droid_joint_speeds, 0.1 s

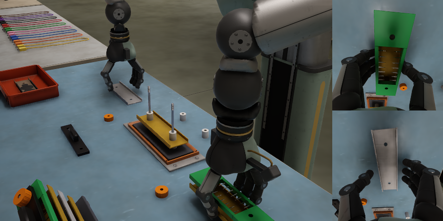R joints 98 56 -118 129 -71 -10 -19, 386 -260 35, 1 0 -100, -100 1 -1, 67, tips 0 -43 145, 23 42 146, 0 42 146, -23 42 146. L joints 106 63 -125 110 -68 -1 -47, 460 378 38, 1 0 -100, 100 -1 1, 46, tips 0 34 145, 23 -30 146, 0 -30 146, -23 -30 147. Torso joints 730. Base. Camera 813 776 488, -44 -78 -45, -87 50 -1

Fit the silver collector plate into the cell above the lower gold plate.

[-0.11, -0.02, -0.03, -0.06, 0.07, -0.09, -0.05, 0.48, 0.000, 0.018, 0.001, 0.000, 0.000, 0.000, 0.000, -0.012, 0.000, 0.000, -0.012, 0.000, 0.00, 0.00, 0.00, 0.00, 0.00, 0.00, 0.00, 0.75, 0.000, 0.000, 0.000, 0.000, 0.000, 0.000, 0.000, 0.000, 0.000, 0.000, 0.000, 0.000, -0.001, 0.000, 0.000, 0.00]
